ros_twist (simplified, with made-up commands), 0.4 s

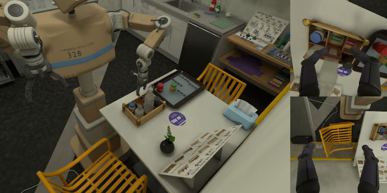R 337 -279 1406, 0 0 -100, 0 100 0, 126, tips 0 -74 146, 0 74 147. L 329 241 1099, 0 0 -100, -37 93 -1, 59, tips 0 38 146, 0 -37 146. Base. Camera 976 -337 1947, -50 48 -72, 64 77 6

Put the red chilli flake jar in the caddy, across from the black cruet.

right_twist: {linear: {x: 0.000, y: 0.000, z: 0.000}, angular: {x: 0.00, y: 0.00, z: 0.00}}
right_gripper: {position: 0.126}
right_thumb: {thumb_x: 0.000, thumb_y: 0.000, thumb_z: 0.000}
right_index: {index_x: 0.000, index_y: 0.000, index_z: 0.000}
left_twist: {linear: {x: -0.024, y: 0.190, z: 0.014}, angular: {x: -0.02, y: 0.00, z: -0.68}}
left_gripper: {position: 0.059}
left_thumb: {thumb_x: 0.000, thumb_y: 0.000, thumb_z: 0.000}
left_index: {index_x: 0.000, index_y: 0.000, index_z: 0.000}
cmd_vel: {linear: {x: 0.000, y: 0.000}, angular: {z: 0.000}}
